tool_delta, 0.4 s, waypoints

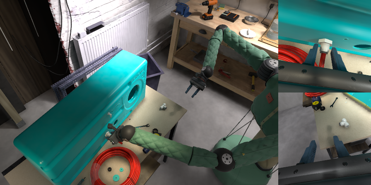R 395 1091 982, -62 50 -61, -70 0 71, 46. L -156 1100 632, -57 74 35, 55 2 84, 35. Camera 1209, 2 74 67, 100 -2 0

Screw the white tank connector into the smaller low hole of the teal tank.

R500500501500500501500 L499501500483500485465
